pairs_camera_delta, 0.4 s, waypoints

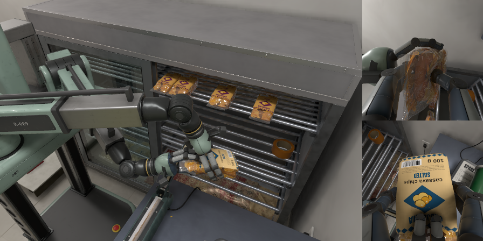R 107 134 793, 44 68 59, 5 63 -77, 96, tips 0 -58 146, 12 55 147, -12 55 147. L 64 128 778, 97 -16 -21, 25 76 60, 7, tips 0 14 144, 12 -10 145, -12 -10 145. Camera 899, 0 -78 -63

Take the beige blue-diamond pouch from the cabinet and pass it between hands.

R: position x=+0 y=+0 z=+0 grip=-27 thumb thumb_x=+0 thumb_y=+10 thumb_z=+0 index index_x=+0 index_y=-19 index_z=+0 middle middle_x=+0 middle_y=-19 middle_z=+0 | L: position x=+0 y=+0 z=+0 rotation rx=+0.0 ry=+0.1 rz=+0.0 grip=-7 thumb thumb_x=+0 thumb_y=-6 thumb_z=-2 index index_x=+0 index_y=+5 index_z=-2 middle middle_x=+0 middle_y=+4 middle_z=-2
